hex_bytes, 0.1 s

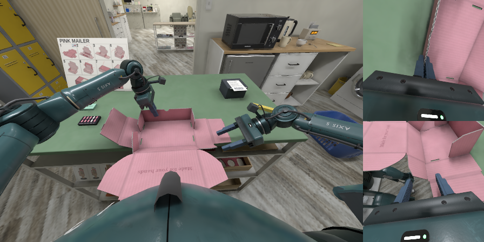R 158 382 275, -84 53 -6, -8 -1 100, 60. L -120 376 422, 26 97 -2, 7 -4 -100, 3. Base. Head -4 45. Camera 1289, 0 71 70, 100 0 0

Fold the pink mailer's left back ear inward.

8758118B5800800800744800800800800800800FFB800800800800800
